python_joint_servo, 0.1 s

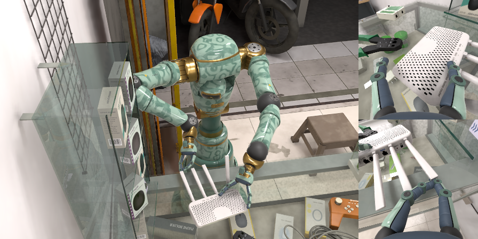R joints -48 126 31 133 -157 73 35, 433 -248 20, 82 -30 -48, -39 -92 -9, 0, tips 0 18 88, 0 22 102. L joints 82 -6 -71 38 -97 29 -116, 606 -154 41, 59 -69 -41, -79 -59 -14, 83, tips 0 50 96, 0 -49 97. Torso joints 390. Camera 1193 -463 959, -72 19 -66, 29 96 -5
right.servo_j([-0.836, 2.203, 0.541, 2.313, -2.745, 1.270, 0.619])
right.gripper.move(0.000)
right.move_thumb(0.000, 0.018, 0.088)
right.move_index(0.000, 0.022, 0.102)
left.servo_j([1.438, -0.110, -1.234, 0.657, -1.700, 0.500, -2.027])
left.gripper.move(0.083)
left.move_thumb(0.000, 0.050, 0.096)
left.move_index(0.000, -0.049, 0.097)
torso.move(0.390)

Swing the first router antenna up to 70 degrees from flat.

right.servo_j([-0.764, 2.188, 0.511, 2.323, -2.732, 1.219, 0.519])
right.move_thumb(0.000, 0.020, 0.086)
right.move_index(0.000, 0.011, 0.102)
left.servo_j([1.430, -0.125, -1.257, 0.633, -1.726, 0.487, -2.045])
left.move_thumb(0.000, 0.048, 0.097)
